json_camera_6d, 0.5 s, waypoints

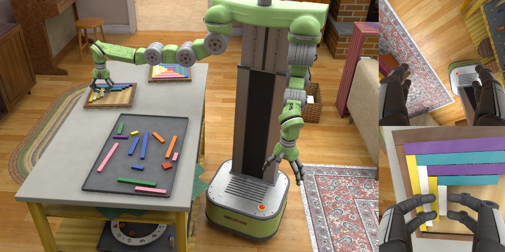R -488 -194 2078, -6 82 56, 100 5 4, 18, tips 18 -18 130, 18 17 130, -18 17 130, -18 -17 131. L 379 191 1499, 2 83 56, -80 -32 50, 126, tips 18 74 147, 18 -74 147, -18 -74 147, -18 74 147. Base. Camera 1848, -2 -82 -57
{"right": {"position": [-0.488, -0.194, 2.078], "rotation": [-0.007, -0.566, 0.824, 0.998, 0.046, 0.040], "gripper": 0.018, "thumb": [0.018, -0.018, 0.130], "index": [0.018, 0.017, 0.130], "middle": [-0.018, 0.017, 0.130], "ring": [-0.018, -0.017, 0.131]}, "left": {"position": [0.379, 0.191, 1.499], "rotation": [-0.597, 0.464, -0.655, -0.802, -0.323, 0.503], "gripper": 0.126, "thumb": [0.018, 0.074, 0.147], "index": [0.018, -0.074, 0.147], "middle": [-0.018, -0.074, 0.147], "ring": [-0.018, 0.074, 0.147]}, "base": [0.000, 0.000, 0.000]}

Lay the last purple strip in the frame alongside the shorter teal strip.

{"right": {"position": [-0.462, -0.188, 1.990], "rotation": [-0.251, -0.543, 0.802, 0.967, -0.104, 0.233], "gripper": 0.024, "thumb": [0.018, -0.020, 0.130], "index": [0.018, 0.020, 0.131], "middle": [-0.018, 0.020, 0.130], "ring": [-0.018, -0.020, 0.130]}, "left": {"position": [0.380, 0.191, 1.499], "rotation": [-0.593, 0.467, -0.656, -0.805, -0.325, 0.496], "gripper": 0.126, "thumb": [0.018, 0.074, 0.147], "index": [0.018, -0.074, 0.147], "middle": [-0.018, -0.074, 0.147], "ring": [-0.018, 0.074, 0.147]}, "base": [-0.001, 0.000, -0.001]}
